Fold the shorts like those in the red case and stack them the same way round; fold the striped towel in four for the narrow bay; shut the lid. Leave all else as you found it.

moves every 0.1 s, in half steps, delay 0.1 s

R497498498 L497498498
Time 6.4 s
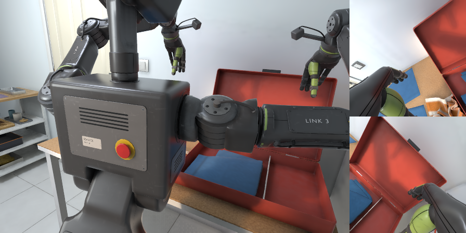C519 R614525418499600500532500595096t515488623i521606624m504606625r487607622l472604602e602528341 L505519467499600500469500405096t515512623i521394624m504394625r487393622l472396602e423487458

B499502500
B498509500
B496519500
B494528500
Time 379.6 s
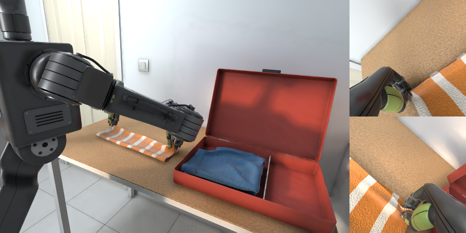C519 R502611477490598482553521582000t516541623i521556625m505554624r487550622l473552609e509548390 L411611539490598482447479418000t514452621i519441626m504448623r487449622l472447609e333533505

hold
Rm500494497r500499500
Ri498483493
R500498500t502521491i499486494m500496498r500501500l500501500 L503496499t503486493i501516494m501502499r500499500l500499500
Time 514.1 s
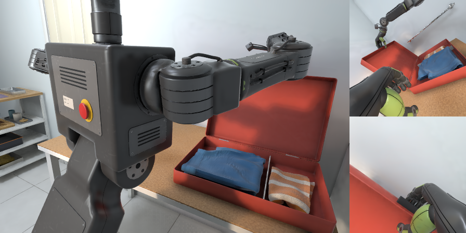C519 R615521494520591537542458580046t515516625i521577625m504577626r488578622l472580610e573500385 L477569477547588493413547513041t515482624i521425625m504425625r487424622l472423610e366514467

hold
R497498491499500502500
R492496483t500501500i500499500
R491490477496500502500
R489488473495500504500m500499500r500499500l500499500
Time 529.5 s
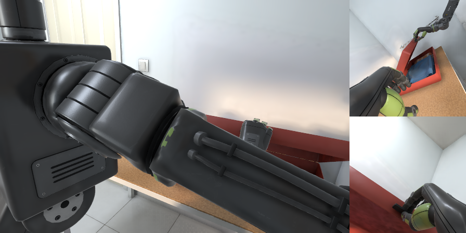C519 R563557396543535583516406531002t515541623i521557625m505558624r486558622l473556609e551535280 L452569446546588493413547513041t515482624i521425625m504425625r487424622l472423610e340514437

hold
R492502497503500499500
R490510493
R488520490504500498500
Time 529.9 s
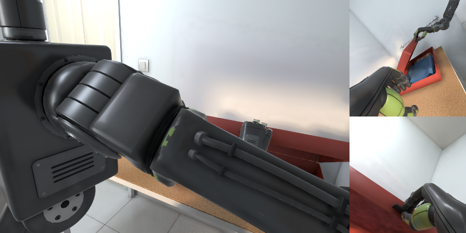C519 R563558396544534583516406530002t515541623i521557625m505558624r486558622l473556609e551536280 L452569446546588493413547513041t515482624i521425625m504425625r487424622l472423610e340514437

R485528486508500495500
R487536484510500495500
R485540483510500495500
R485542483510500495500
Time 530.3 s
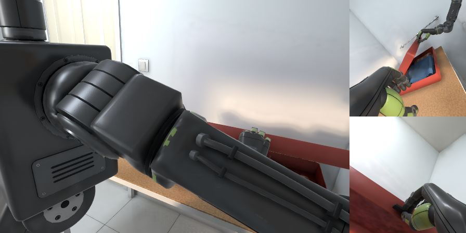C519 R562564393544529585513404525002t515541623i521557625m505558624r486558622l473556609e550539280 L452569446546588493413547513041t515482624i521425625m504425625r487424622l472423610e340514437

R487542484510500495500
R485544486510500495500
R487544487510502495500
R486544488509500497500
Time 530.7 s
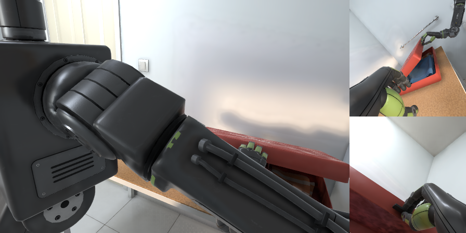C519 R560573390545520587509402518002t515541623i521557625m505558624r486558622l473556609e548546283 L452569446546588493413547513041t515482624i521425625m504425625r487424622l472423610e340514437

R488544490508500495500
R488546490508500495500
R488544492507500497500
R490542493504500498500
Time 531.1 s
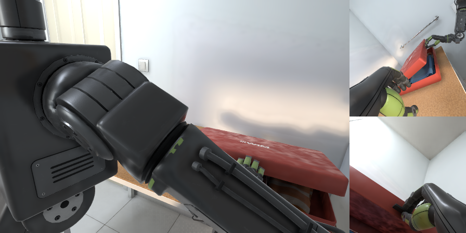C519 R559582387546513588506401511002t515541623i521557625m505558624r486558622l473556609e546553286 L452569446546588493413547513041t515482624i521425625m504425625r487424622l472423610e340514437

R490538493e494522520
R491534496
R492530497
R492528497
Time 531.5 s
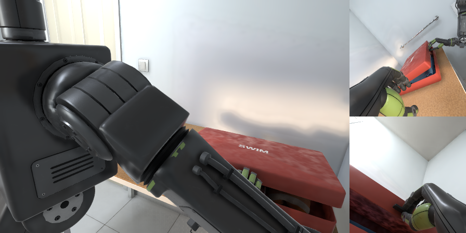C519 R558590385546511588505401509002t515540623i521557625m505558624r486558622l473556609e544558289 L452569446546588493413547513041t515482624i521425625m504425625r487424622l472423610e340514437

R491524499
R493522500t505515494m499499500r501498500
R493520500500500500500
R493512500
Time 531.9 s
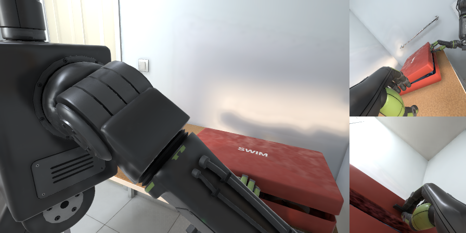C519 R557595385546511588505401509002t515540623i521556625m505558624r486558622l473556609e542561291 L452569446546588493413547513041t515482624i521425625m504425625r487424622l472423610e340514437

hold
hold
hold
R494504501
R493508500
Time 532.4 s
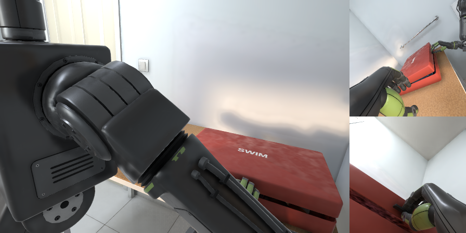C519 R557597385546510588505401509002t515540623i521557625m504558624r487558622l473556609e542562292 L452569446546588493413547513041t515482624i521425625m504425625r487424622l472423610e340514437

R493510500
R493512500
R493514500t506514494i500491497m501497499r501496499
R494516501
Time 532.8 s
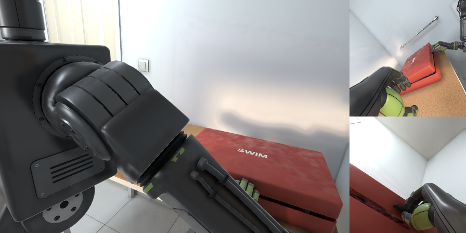C519 R557599384546510588505400509002t515542623i521558625m503559625r487559623l473556609e541563292 L452569446546588493413547513041t515482624i521425625m504425625r487424622l472423610e340514437

R494516501
R494516501
R493514503t503512495i499489496m500495498r500494498
hold
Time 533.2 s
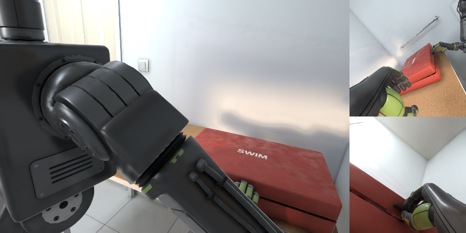C519 R557600384546509588504400508002t517542623i521558625m504559625r487559623l473556609e540564293 L452569446547588493413547513041t515482624i521425625m504425625r487424622l472423610e340514437

hold
R494508501
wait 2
R494502501t503509496i500492497m500497499r501496498
R494496501t501503499i500497499m500499500r500499500
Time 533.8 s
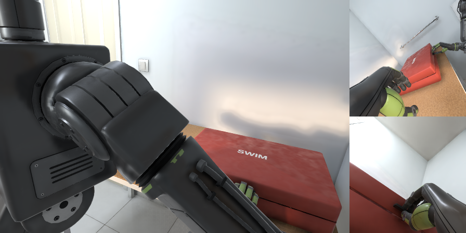C519 R557601384546510588504400509001t516542623i520558625m504559625r487559623l473556609e540564293 L452569446547588493413547513041t515482624i521425625m504425625r487424622l472423610e340514437

Rt500499500i500501500m500501500r500501500l500501500
R492498497i500502500m500502500r500502500
R490498489t501499500i500504500m500504500r500504500l500504500
R491496480t501494500i500506500m500507500r500509500l499509500
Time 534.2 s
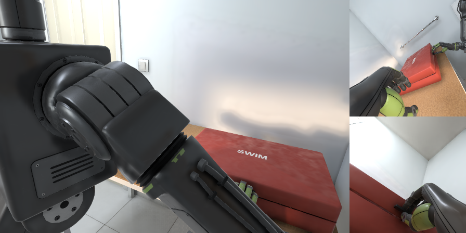C519 R557601385545510588505401509005t515539623i520559625m504560625r487559623l473556609e540564293 L452569446546588493413547513041t515482624i521425625m504425625r487424622l472423610e340514437

R487492472497502501500t500485500i500509500m500508500r500511499l500513500
R486490470493502503500t499487500r501507499l499511500
R491492480t499492501i501504500l500507500
Rt499497501
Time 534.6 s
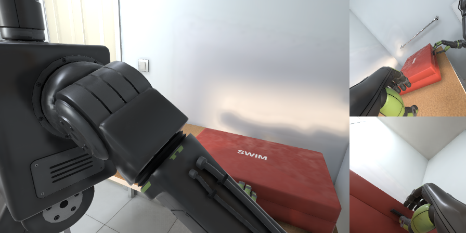C519 R554599380546513588506401512025t516528623i520568625m504568625r487570622l472569609e541561288 L452569446547588493413547513041t515482624i521425625m504425625r487424622l472423610e340514437

hold
hold
hold
hold
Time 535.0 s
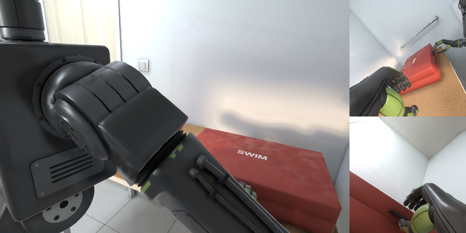C519 R553599379546514588506401512029t515524624i521569625m504569625r488570622l472572609e541561287 L452569446547588493413547513041t515482624i521425625m504425625r487424622l472423610e340514437

R500500500
hold
hold
hold
R499490494495500504500r500499500
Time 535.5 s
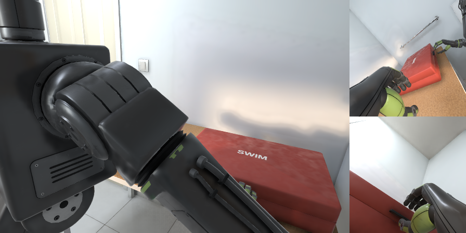C519 R553599379546514588506401512029t515524624i521569625m504569625r488570622l472572609e541561288 L452569446547588493413547513041t515482624i521425625m504425625r487424622l472423610e340514437

R495478492487500508500t500502500i500501500r500498500l501499500
R497462493479500510500t500501500i500499500m500499500
R499450494473498511500i500501500m500501500r500498500l500498500
R501448498471498515500t500506499i500498500m500499500
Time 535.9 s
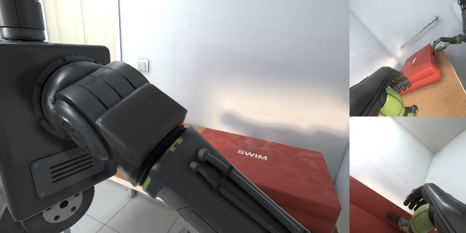C519 R553594378545527585512404524028t515526624i521569625m504569625r488569622l473571609e543555283 L452569446547588493413547513041t515482624i521425625m504425625r487424622l472423610e340514437

R502454504471500515500t500502500i500497500m500497500r500498500l500498500
R505456510471500515500t501508498m500498499
R507456514471498515500t500501500i500497500m500497500r500498500l500498500
R507460514472498513500t500506499m500499500
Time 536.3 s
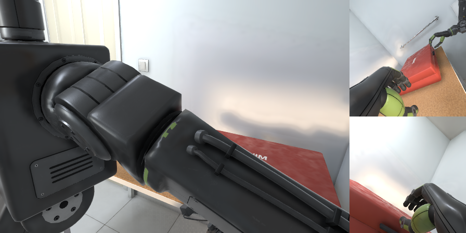C519 R554586379541550577523413544020t515531623i521566625m504566624r488566622l473569609e547540275 L452569446547588493413547513041t515482624i521425625m504425625r487424622l472423610e340514437

R509468515472500513500t500499501i500498500m500497501r500498500l500497500
R511476519471500515500t500505499i500497499m500499500r500498500
R514482523471500515500t500499501i500498500m500497500r500498500l500498500
R515486529471500515500t500504499i500498500m500499500r500498500
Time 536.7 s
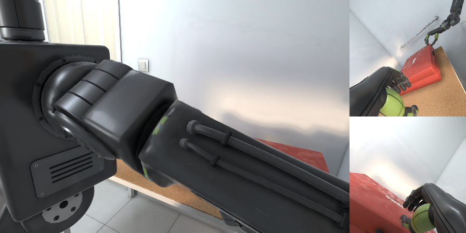C519 R556580383534569564532428561015t515534623i521563625m504564625r488564622l472566609e548531272 L452569446547588493413547513041t515482624i521425625m504425625r487424622l472423610e340514437

R519486534471500515500t500499501i500498501m500497500r500498500l500498500
R520488535471500515500t500505499i500498500m500499500
R519492534471500515500t500499501m500498500r500498500l500498500
R515496531471500515500t500504499i500497499
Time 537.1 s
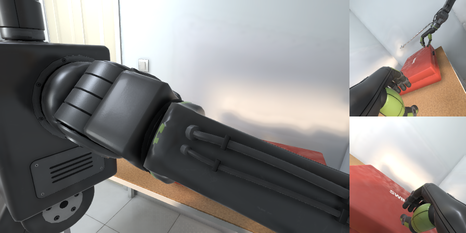C519 R559578390525584548539446575010t515536624i521561625m504562625r488562622l472564609e551529276 L452569446547588493413547513041t515482624i521425625m504425625r487424622l472423610e340514437

R515500529470500516500t500497500i500501500m500501500
R514512526470500516500t500498500i500500501m500499500e523486549
R512522522471500515500t500497501i500501501
R509524515476500511500
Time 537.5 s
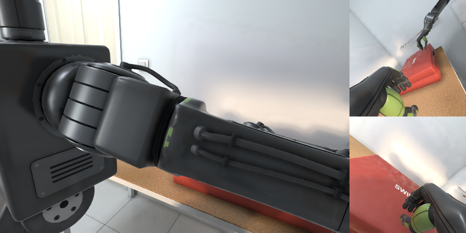C519 R562580396514595529544468584012t515534624i521561626m504561625r488561622l472563609e555527286 L452569446546588493413547513041t515482624i521425625m504425625r487424622l472423610e340514437

R505522508483500508500
R502512501
R498502499497500501500
hold
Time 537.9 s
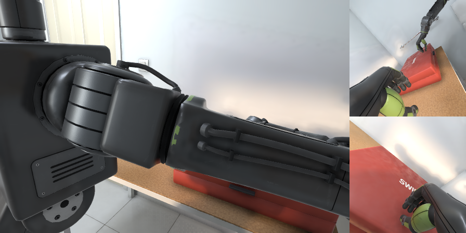C519 R563584397510598519545479587012t515533624i521560626m504560625r488561622l472563609e558526293 L452569447547588493413547513041t515482624i521425625m504425625r487424622l472423610e340514437

hold
R501494498t500499500i500501500m500502500r500502500l500501500 Lt500501500i500499500m500499500r500499500l500499500
R501490498t500496500i500504500m500504500r500504500l500504500 Lt500503500i500497500m500497500r500497500l500497500
R499486497
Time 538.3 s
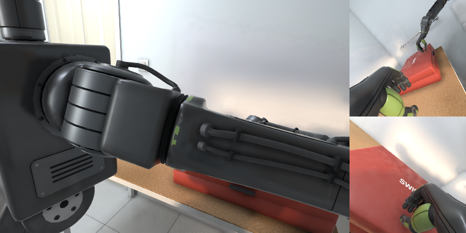C519 R563584397510598518545479587013t515533624i521561626m504561625r488562622l472563609e558526293 L452569446547588493413547513042t515482624i521424625m504424625r487424622l472422610e340514437

R497482498t500495500i500505500m500505500r500505500l500505500 Lt500503500i500497500m500497500r500497500l500497500
R498480499499500502500t500496500
R498480499t500495500i500505500m500505500r500505500l500505500 Lt500503500i500497500m500497500r500497500l500497499
R501480498t500496500
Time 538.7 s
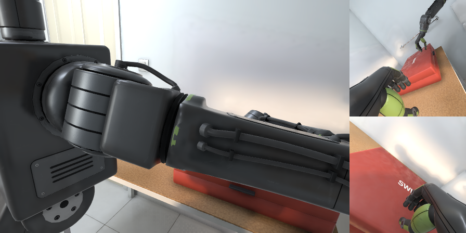C519 R563580397509598518545480587024t515527624i521566626m504567625r488567622l472569609e558525293 L452569446547588493413547513049t515485624i521421625m504421625r487421622l472419610e340514437

R499482497498500499500t500495500i500505500m500505500r500505500l500505500 Lt500504500i500497500m500497500r500497500l500497500
R499482497t500496500
R497482498499500502500t500495500i500505500m500505500r500505500l500505500 Lt500503500i500497500m500497500r500497500l500497500
R498482499499500502500t500496500
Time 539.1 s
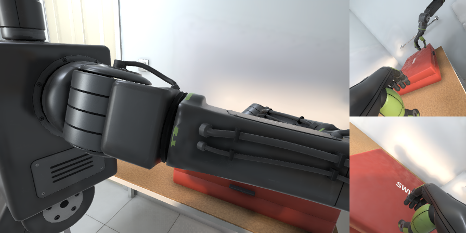C519 R563577397509598517545481587035t515522624i521572626m504572625r488573622l472574609e558524293 L452569446547588493413547513056t515489625i521418625m504418625r487417622l472415609e340514437

R498482499t500495500i500505500m500505500r500505500l500505500 Lt501503500i500497500m500497500r500496500l501499500
R499482497t500496500 Ll501499500
R498482496497500501500t500495500i500504500m500505500r500504500l500504500 Lt500504500i500496500m500497500r500497500l501499500
R499484497t500496500i500504500m500504500r500504500l500504500 Lr500498500
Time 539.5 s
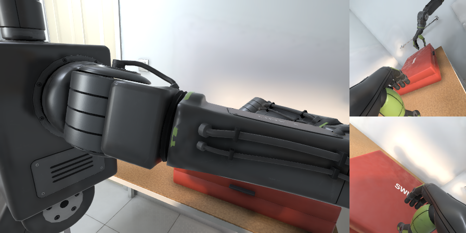C519 R563573397508598516545482587045t515517624i521577626m504577625r488578622l472580609e558522292 L452569446547588493413547513062t515492625i521415625m504415625r487413622l473413609e340514437

R498486499t500495500i500505500m500505500r500505500l500505500 Lt500504500i500496500m500496500r500497500l499495499
R499486497t500496500i500504500r500504500l501503500 Ll499496499
R499488497t500495500i500505500m500504500r500505500l500504500 Lt500504500i500497500m500496500r500496500l500496499
R499488497t500496500m500504500l501501501 Ll500498499
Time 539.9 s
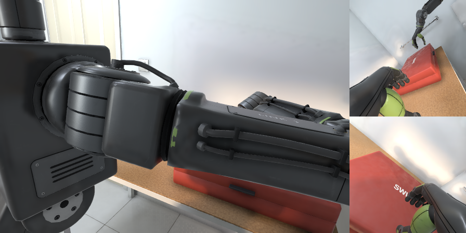C519 R563570397508599515545483587056t515511624i521583626m504583625r488583622l473585609e558521293 L452569446547588493413547513070t515496625i521410625m504411625r487410622l472408608e340514437

R499488497499500502500t500495500i500505500m500505500r500505500l500504500 Lt500504500i500496500m500496500r500496500l500497499
R498488496t501496500m500504500r500504500l501502500
R498490496t501495500i500505500m500505500r500505500l500505498 Lt500503500i500496500m500496500r500496500l500495498
R498488496t500496500r500504500l500504499 Lt500502500
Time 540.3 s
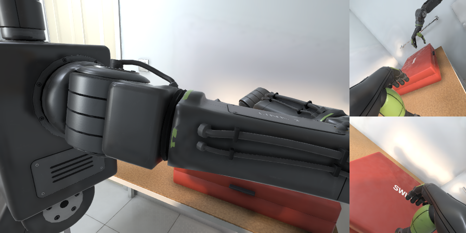C519 R563569397507599515546484587066t515507624i521588626m504588625r488588622l473589609e558521292 L452569446547588493413547513078t515500625i521407625m504407625r487406622l472406608e340514437

R499488497498500499500t500494500i500505500m500505500r500505500l499506498 Lt500503500i500497500m500497500r500497500l500497499
R499488497 Lr500498500
R498490496499500502500t500494500i500505500m500505500r500505500l500504498 Lt500504500i499497500m500496500r500497500l500497499
R498490496 Lm500497500r500497500
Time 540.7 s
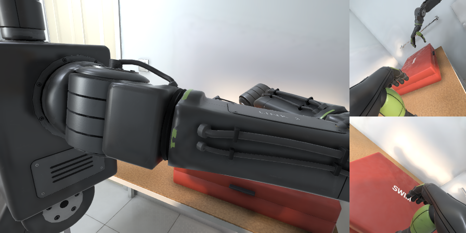C519 R563566396507599514546484588079t515500624i521593626m504593625r487594622l472596607e558520292 L452569446547588493413547513085t515503625i522403625m504403625r487402622l473403606e340514437

R498488496t500495500i500505500m500505500r500505500l500504498 Lt500504500i500496500m500496500r500496500l500496498
R498488496
R498488496t500496500i500505500m500505500r500505500l499506497 Lt500503499i500497500m500496500r500496500l500497499
R499490497498500499500t500497500
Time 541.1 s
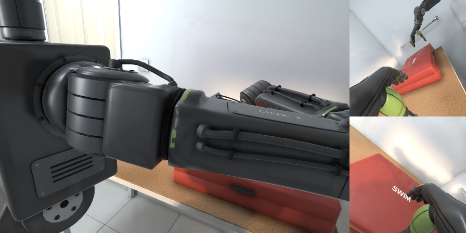C519 R562564396507599514546485588090t515494624i522599626m504599625r487600622l473598606e558519292 L452569446547588493413547513094t515508624i521398625m504399625r487398622l472399604e340514437

R498490496t500496499i500504499m500505500r500505500l499506497 Lt500503499i500497499m500497500r500497500l500498499
R498490496499500502500
R498490496t500497499i499503499m500504500r500504500l500505497 Lt500503499m500498500r500498500l499497498
R499492497
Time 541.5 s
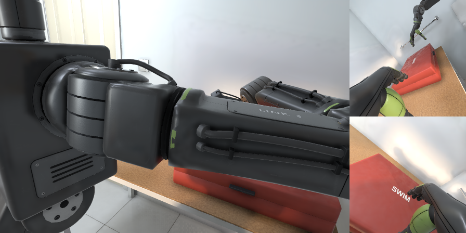C519 R562562395506599513546486588096t515490624i522604625m504604625r487605622l472603603e558519292 L452569446547588493413547513096t515511623i521397625m504395625r487395622l472397603e340514437

R498494496l500501499
hold
hold
hold
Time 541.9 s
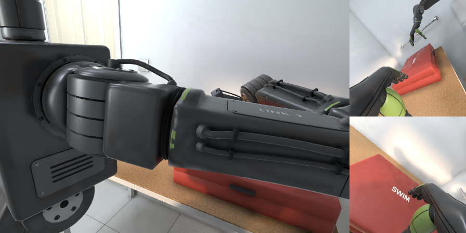C519 R562562395506599513546486588096t515488623i521606624m504606625r487607622l473601604e558518292 L452569446547588493413547513096t515513623i521397625m504394625r487393622l472399604e340514437

hold
hold
hold
hold
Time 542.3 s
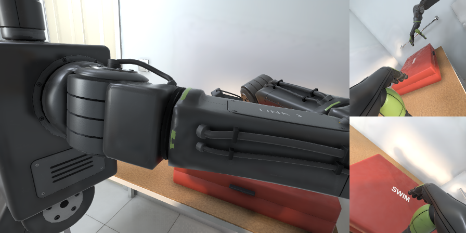C519 R562562395506599513546486588096t515488623i521606624m504606625r487607622l473601604e558518292 L452569446547588493413547513096t515513623i521397625m504394625r487393622l472399604e340514437

hold
hold
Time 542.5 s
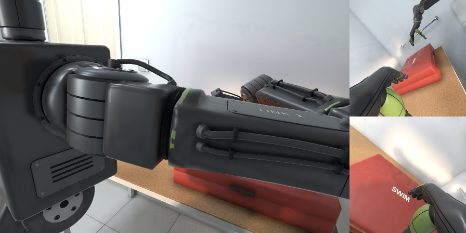C519 R562562395506599513546486588096t515488623i521606624m504606625r487607622l473601604e558518292 L452569446547588493413547513096t515513623i521397625m504394625r487393622l472399604e340514437

hold
hold
hold
hold
hold
hold
hold
hold
hold
hold
Li500498499
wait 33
done
